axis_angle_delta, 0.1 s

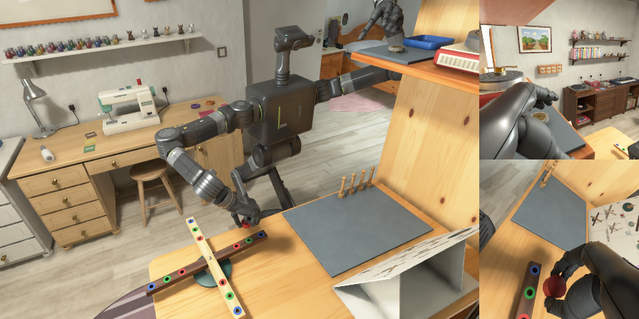R 392 -420 162, 1 0 -100, 27 96 1, 26, tips 16 25 124, 24 66 126, 6 65 125, -10 43 56, -22 42 51. L 332 113 680, 14 -74 -65, -88 21 -43, 96, tips 15 12 123, 21 -106 124, 4 -106 125, -13 -107 122, -28 -104 102. Base. Camera 968 -710 848, -75 37 -55, 48 88 -7

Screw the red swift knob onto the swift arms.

right position: -0.3 -6.7 -2.1; rotation: -0.01 0.04 1.00 15.7; gripper: 1.1; thumb: 0.2 1.8 -0.5; index: -0.2 -1.0 -0.3; middle: -0.1 -0.7 -0.3; ring: 0.0 0.0 0.0; little: 0.1 -0.1 0.0
left position: 0.0 0.0 0.0; rotation: -0.83 0.52 -0.21 0.1
base: 0.0 0.0 0.0
